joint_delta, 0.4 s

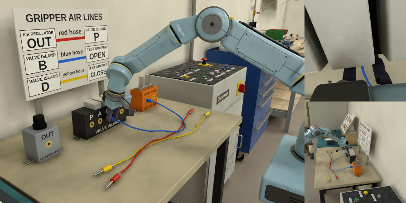R joints -15 55 9 70 -33 46 22, 725 217 57, 31 0 -95, 0 -100 0, 24. Torso joints 531. Base. Camera 84 876 436, 53 -78 -33, -82 -57 1

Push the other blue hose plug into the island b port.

R517474532531496492437500 B500500500
